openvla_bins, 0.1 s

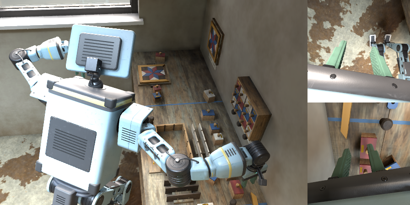R 408 345 1237, 5 74 67, -93 28 -24, 34. L -463 -177 1803, -2 74 67, 79 42 -44, 49. Base. Camera 1211, 2 -74 -68

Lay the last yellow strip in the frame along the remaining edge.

138 142 119 129 143 141 79 128 128 128 128 128 128 115 128 128 128
